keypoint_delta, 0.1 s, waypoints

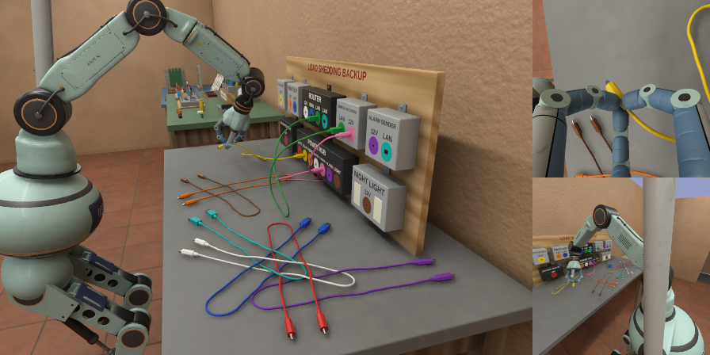R -156 340 1233, -44 85 28, 80 51 -32, 5, tips 0 -10 131, 9 5 132, -10 5 132. Base. Camera 424, -1 35 93, 100 4 0

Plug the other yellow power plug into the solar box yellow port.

R496484494539499543525494537t500501500i493498495m507498496
